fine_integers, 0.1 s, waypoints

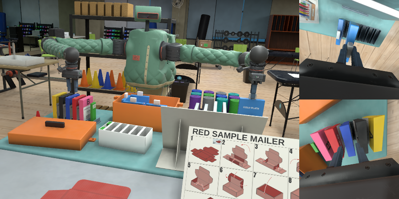R 795 -178 193, 0 0 -100, 2 -100 0, 36. L 675 824 264, 0 1 -100, -99 -14 0, 14. Camera 2077 763 586, -91 -32 -27, -34 94 5
79459,-17811,19296,-31387,-361,-34,3640,67542,82376,26377,-23670,20538,79,1362

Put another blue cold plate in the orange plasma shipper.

79458,-17825,19287,-31391,-346,-64,3640,67066,79987,30931,-23652,20533,52,0
